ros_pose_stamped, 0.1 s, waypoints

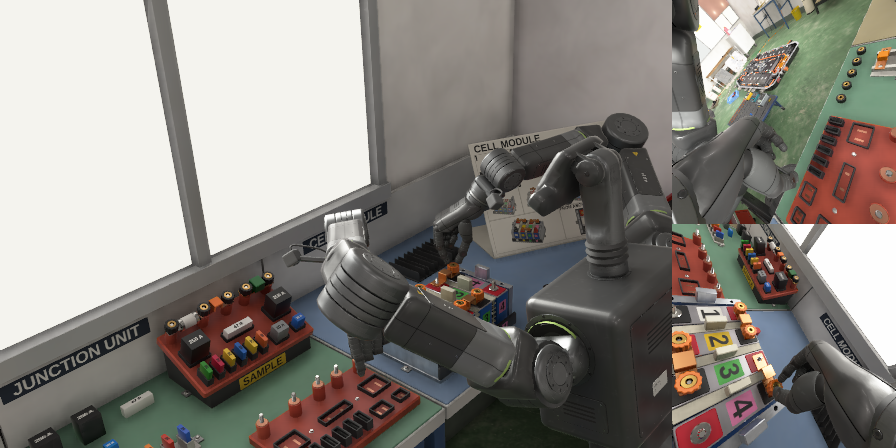R 444 -82 993, 0 -1 -100, 80 60 -1, 1, tips 15 35 124, 16 58 126, 6 43 75, -10 40 66, -21 39 60. L 329 330 1005, 0 0 -100, 83 -56 0, 20, tips 15 -22 124, 15 -71 126, 7 -43 74, -10 -40 66, -22 -39 59. Base. Camera -412 1020 1724, 68 -61 -41, -69 -72 -8
right_pose: {position: {x: 0.4440, y: -0.0824, z: 0.9935}, orientation: {x: -0.448, y: -0.894, z: 0.004, w: 0.001}}
right_gripper: {position: 0.0007}
right_thumb: {thumb_x: 0.0154, thumb_y: 0.0352, thumb_z: 0.1243}
right_index: {index_x: 0.0158, index_y: 0.0582, index_z: 0.1257}
right_middle: {middle_x: 0.0062, middle_y: 0.0434, middle_z: 0.0747}
right_ring: {ring_x: -0.0103, ring_y: 0.0403, ring_z: 0.0661}
right_little: {little_x: -0.0213, little_y: 0.0389, little_z: 0.0600}
left_pose: {position: {x: 0.3287, y: 0.3300, z: 1.0053}, orientation: {x: 0.885, y: 0.466, z: -0.001, w: 0.000}}
left_gripper: {position: 0.0201}
left_thumb: {thumb_x: 0.0152, thumb_y: -0.0223, thumb_z: 0.1244}
left_index: {index_x: 0.0153, index_y: -0.0714, index_z: 0.1257}
left_middle: {middle_x: 0.0066, middle_y: -0.0435, middle_z: 0.0738}
left_ring: {ring_x: -0.0101, ring_y: -0.0404, ring_z: 0.0664}
left_little: {little_x: -0.0216, little_y: -0.0387, little_z: 0.0594}
base: {forward: 0.0000, left: 0.0000, turn_left: 0.000}

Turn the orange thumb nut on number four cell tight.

right_pose: {position: {x: 0.4445, y: -0.0821, z: 0.9937}, orientation: {x: -0.255, y: -0.967, z: 0.003, w: 0.002}}
right_gripper: {position: 0.0013}
right_thumb: {thumb_x: 0.0160, thumb_y: 0.0359, thumb_z: 0.1243}
right_index: {index_x: 0.0156, index_y: 0.0588, index_z: 0.1253}
right_middle: {middle_x: 0.0061, middle_y: 0.0433, middle_z: 0.0747}
right_ring: {ring_x: -0.0104, ring_y: 0.0402, ring_z: 0.0662}
right_little: {little_x: -0.0210, little_y: 0.0390, little_z: 0.0600}
left_pose: {position: {x: 0.3281, y: 0.3305, z: 1.0048}, orientation: {x: 0.884, y: 0.467, z: -0.002, w: -0.003}}
left_gripper: {position: 0.0202}
left_thumb: {thumb_x: 0.0153, thumb_y: -0.0224, thumb_z: 0.1245}
left_index: {index_x: 0.0153, index_y: -0.0718, index_z: 0.1258}
left_middle: {middle_x: 0.0065, middle_y: -0.0433, middle_z: 0.0730}
left_ring: {ring_x: -0.0101, ring_y: -0.0405, ring_z: 0.0664}
left_little: {little_x: -0.0211, little_y: -0.0388, little_z: 0.0588}
base: {forward: -0.0004, left: 0.0001, turn_left: 0.000}
